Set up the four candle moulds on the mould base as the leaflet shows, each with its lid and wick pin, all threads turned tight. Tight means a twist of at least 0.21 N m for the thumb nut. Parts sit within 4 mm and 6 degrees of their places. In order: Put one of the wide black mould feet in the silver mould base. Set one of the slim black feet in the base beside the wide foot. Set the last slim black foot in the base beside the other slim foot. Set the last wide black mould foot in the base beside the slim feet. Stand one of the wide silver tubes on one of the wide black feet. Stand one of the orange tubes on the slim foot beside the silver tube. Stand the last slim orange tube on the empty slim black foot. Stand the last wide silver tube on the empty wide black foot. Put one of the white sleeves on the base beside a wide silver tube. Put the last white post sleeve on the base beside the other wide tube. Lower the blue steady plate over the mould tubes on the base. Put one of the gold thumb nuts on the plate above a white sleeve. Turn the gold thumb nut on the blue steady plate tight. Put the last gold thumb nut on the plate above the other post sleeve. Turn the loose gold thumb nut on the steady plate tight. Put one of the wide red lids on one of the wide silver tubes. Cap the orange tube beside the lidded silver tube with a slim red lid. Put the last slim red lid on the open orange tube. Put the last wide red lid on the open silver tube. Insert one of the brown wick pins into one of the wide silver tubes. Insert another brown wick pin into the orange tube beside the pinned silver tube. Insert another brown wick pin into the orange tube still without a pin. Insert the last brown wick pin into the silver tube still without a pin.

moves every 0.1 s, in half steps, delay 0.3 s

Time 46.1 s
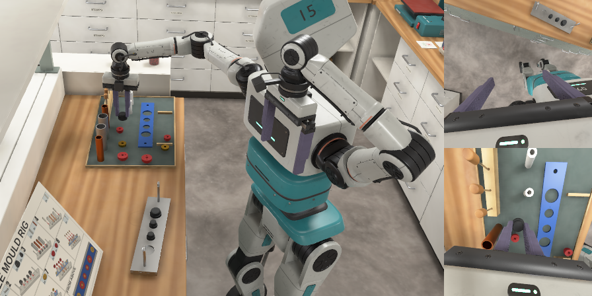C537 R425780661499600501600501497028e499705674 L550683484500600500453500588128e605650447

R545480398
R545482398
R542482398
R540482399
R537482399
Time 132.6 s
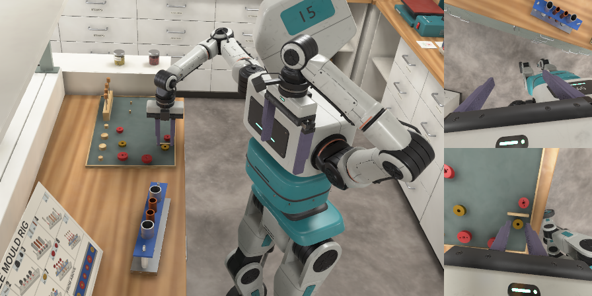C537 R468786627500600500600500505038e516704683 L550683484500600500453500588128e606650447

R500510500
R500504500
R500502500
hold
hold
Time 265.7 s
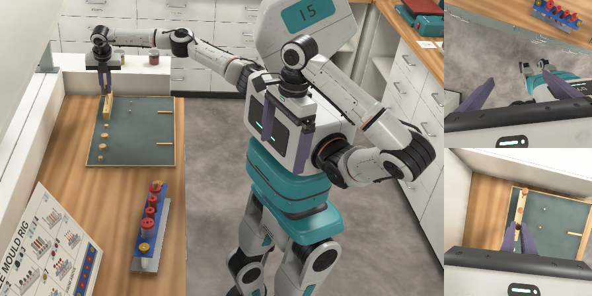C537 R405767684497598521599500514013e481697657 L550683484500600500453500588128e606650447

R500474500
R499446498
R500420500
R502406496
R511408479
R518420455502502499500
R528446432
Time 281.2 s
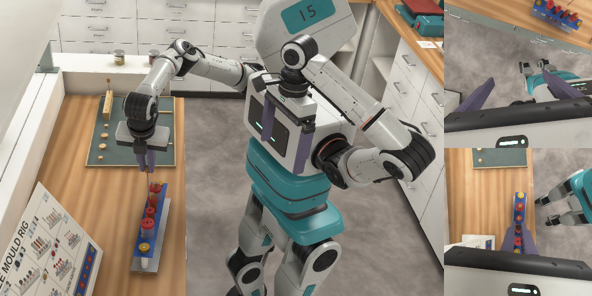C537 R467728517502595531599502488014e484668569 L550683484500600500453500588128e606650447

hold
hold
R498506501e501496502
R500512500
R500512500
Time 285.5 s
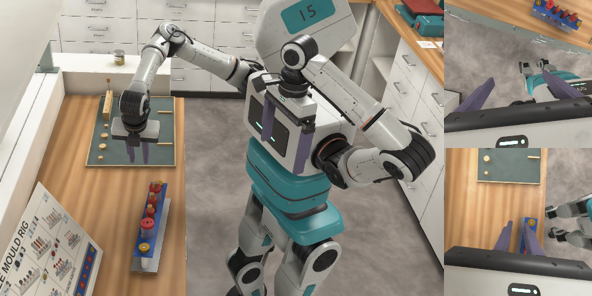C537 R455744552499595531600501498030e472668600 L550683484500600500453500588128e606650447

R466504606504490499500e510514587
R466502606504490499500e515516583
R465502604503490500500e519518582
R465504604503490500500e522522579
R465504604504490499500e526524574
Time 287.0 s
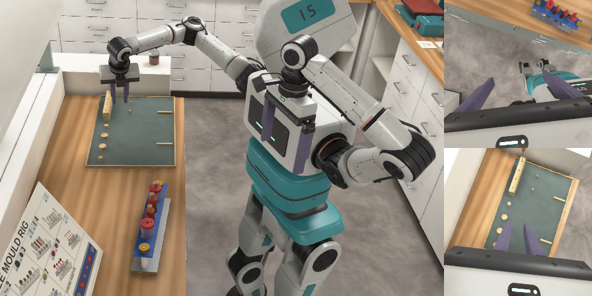C537 R426747639490593535596500528030e488688664 L550683484500600500453500588128e606650447

R464502605502490503500
R465504604503490500500
R464506603503490500500
R462506604504492502500
R464510603504492502500
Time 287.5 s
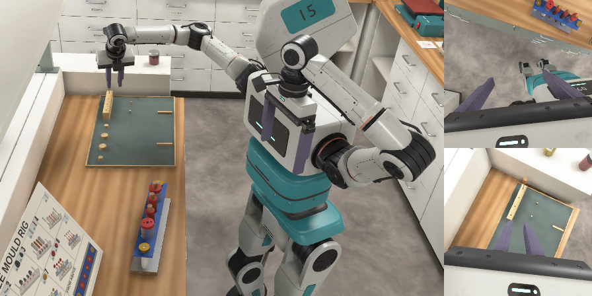C537 R416749668486592535593500537030e494696671 L550683484500600500453500588128e606650447

R464514600502492503500
R465524591502494503500
R470530578502494503500
R477534551
R484534528501496502500
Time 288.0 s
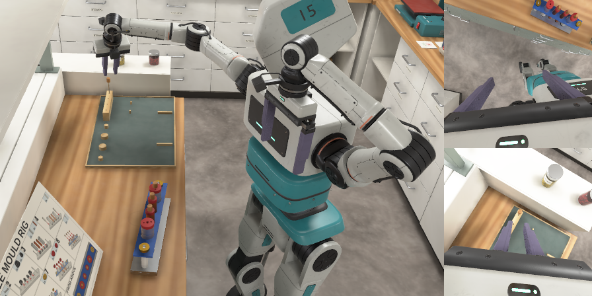C537 R406753699483592536590499544030e492696669 L550683485500600500453500588128e606650447

R490520510
R496506501501500502500
hold
hold
hold
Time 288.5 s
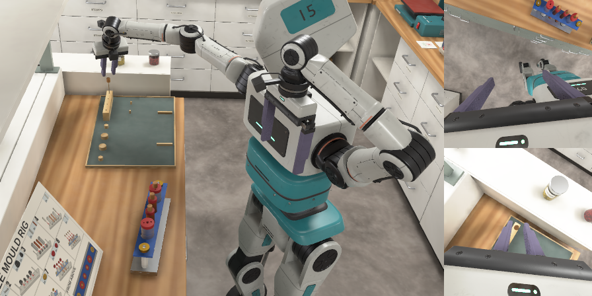C537 R403760707482592536588499547030e488696666 L550683484500600500453500588128e606650447

hold
R500516500
R499532498
R500532500
R500524500500500500470
R502514499
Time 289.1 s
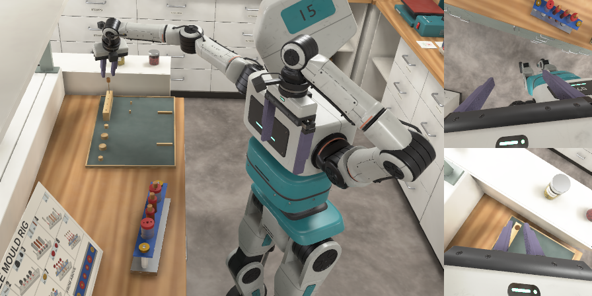C537 R402762707481591536589500546030e488697666 L550683484500600500453500588128e606650447

R500506500
hold
hold
R500500500
hold
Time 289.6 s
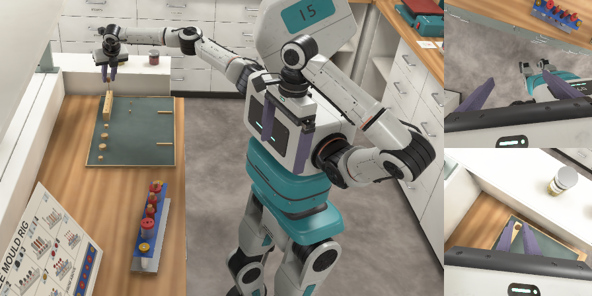C537 R402767707481591536589500546015e488698665 L550683484500600500453500588128e606650447

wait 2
R500472500
R500442500
R502418499500498500500
R502404493500494500500
R506404472500488500500
R513412449502484499500
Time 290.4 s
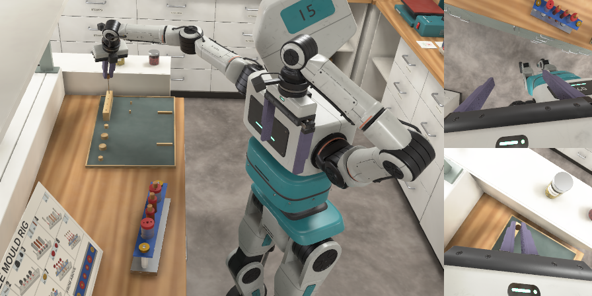C537 R402760707481591536588500547014e488697666 L550683485500600500453500588128e606650447

R523432426502480499500
R526452408500476500500
R529470398500474500500
R531480394500474497500
R530488392499472498500
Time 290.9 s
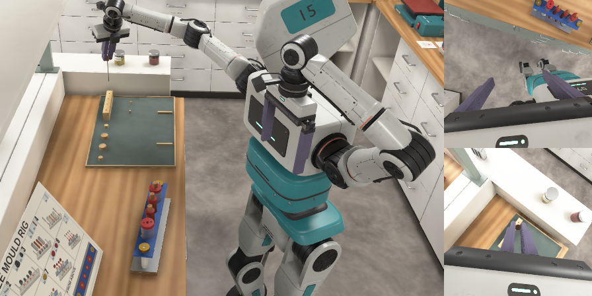C537 R405736696477591534582500557014e494694670 L550683484500600500453500588128e606650447

R530494390499470498500
R533498390498468497500
R533498390498466497500
R532500388499466498500
R532500388499466498500
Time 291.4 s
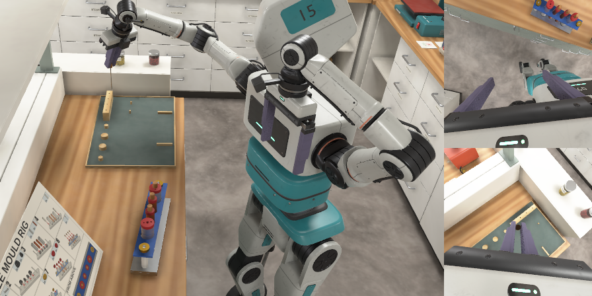C537 R413730668468591528564500576014e499700674 L550683484500600500453500588128e606650447

R532500388498464497500
R530498387498462497500
R532498386499462498500
R533498387499462498500e482474484
R533498390499462498500e481468482
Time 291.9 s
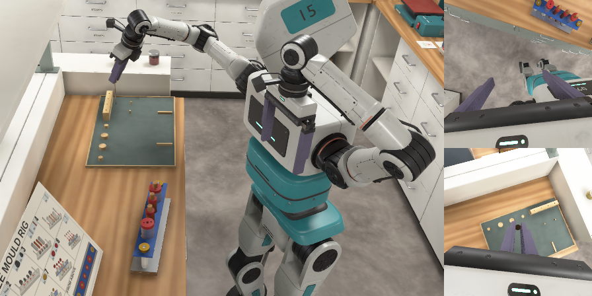C537 R422729638461591516537499593014e498699674 L550683484500600500453500588128e606650447

R533496390499462498500e478466479
R534498389499462498500e476462473
R534498389499462498500e475460469
R533496390497462500500e474460464
R533496390497462500500
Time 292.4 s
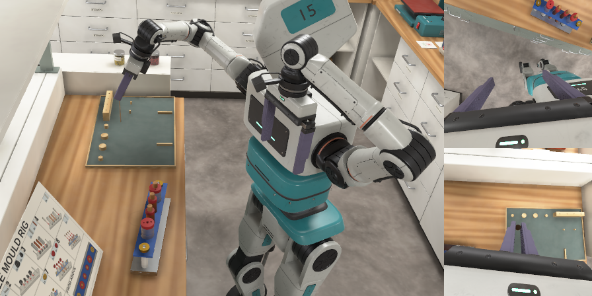C537 R431727608458591502502499600014e493691669 L550683485500600500453500588128e606650447

R534496389497462500500
R536496390500464500500
R534494391500464500500
R534494391497464500500e474462439
R534496391497466500500
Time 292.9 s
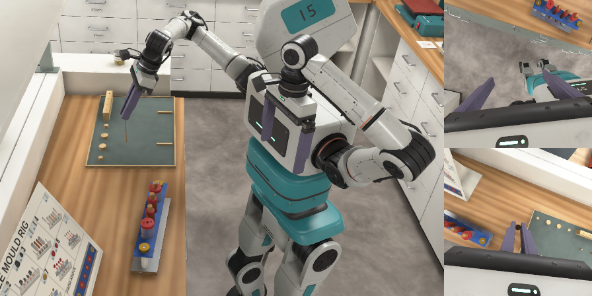C537 R441726578460591487467499594014e485680658 L550683485500600500453500588128e606650447

R532496393498468501500
R534496391500468500500
R535494393499470498500e482476422
R535496393497470500500e486478422
R534498394498472501500
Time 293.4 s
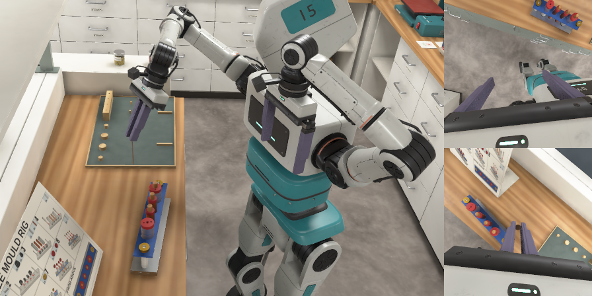C537 R451725548466591475438499579014e477670639 L550683485500600500453500588128e606650447

R534502394498474501500
R533508397497476500500
R531518404497480500500
R527526418498482501500e500506429
R518532442498486501500
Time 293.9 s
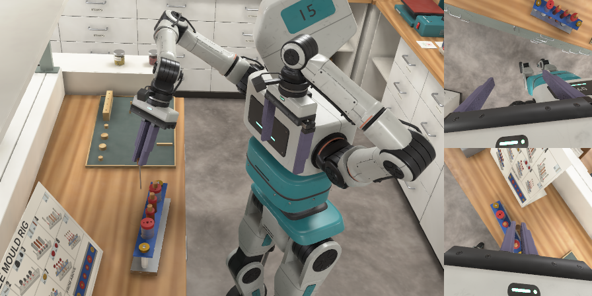C537 R461725518475591467419499559014e473666615 L550683484500600500453500588128e606650447

R511532469498492501500
R503520488
hold
hold
hold
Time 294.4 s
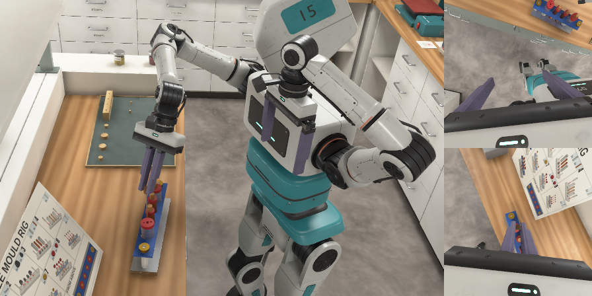C537 R467732499480591463411499547014e472668599 L550683484500600500453500588128e606650447

hold
R501506502
R501512502
R500514500
R500512500
R500510500
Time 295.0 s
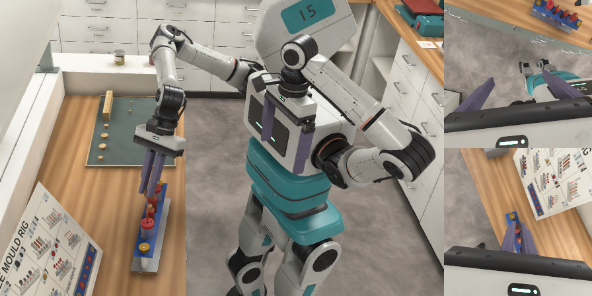C537 R467734499480591463411499546014e472669598 L550683484500600500453500588128e606650447

R500510500
hold
R500502500
hold
hold
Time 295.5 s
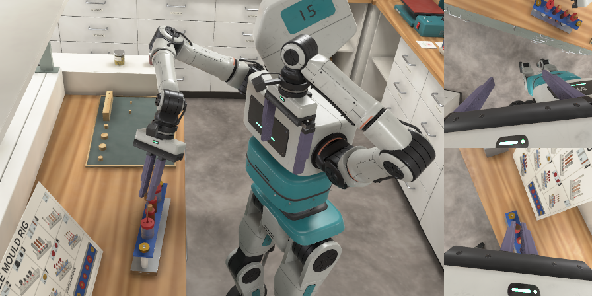C537 R467737499480591463411499546014e472670598 L550683484500600500453500588128e606650447

R500526500
R500552500
R500564500
R500562500
R501560502e492522493
R501556502e494520492
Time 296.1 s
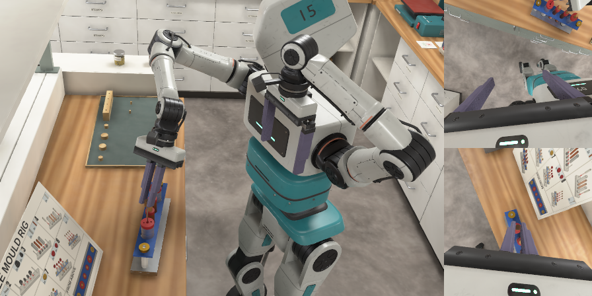C537 R467744499480591463411499546014e471672598 L550683484500600500453500588128e606650447

R500540500e496514495
R500524500e498508497
hold
R500502500
hold
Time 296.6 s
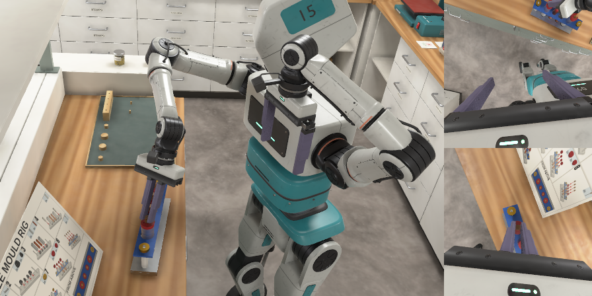C537 R467758499480591463411499546014e469678596 L550683484500600500453500588128e606650447

hold
R500500500500498500516
hold
hold
hold
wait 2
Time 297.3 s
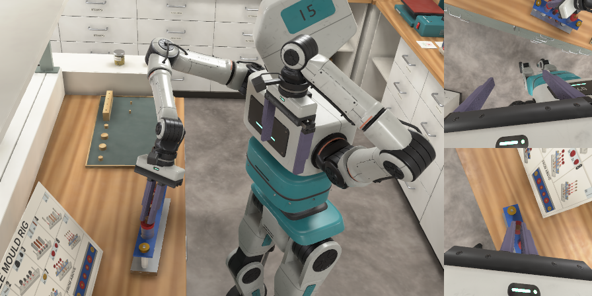C537 R467759499480591463411499546030e468679596 L550683484500600500453500588128e606650447

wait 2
R500478500
R500454500500500500540
R502434503502500499540
R503426508505502496540
R510424515514502492540
R517430525523500487540
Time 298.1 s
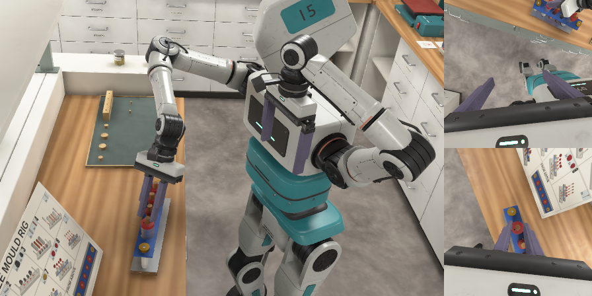C537 R467754499480591463411499546030e469677597 L550683484500600500453500588128e606650447

R523440535530498484540
R527450540533500484534
R524462537530500484500
R522472531526500485500
R516482523520500489500e514488476
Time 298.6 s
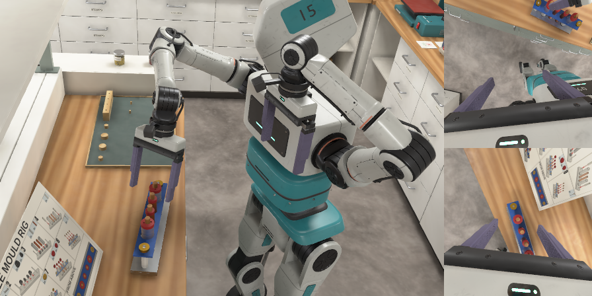C537 R471734505488597478411500546113e473669595 L550683484500600500453500588128e606650447

R508488514513500494500
R503494508
R501500502502500499500
hold
hold
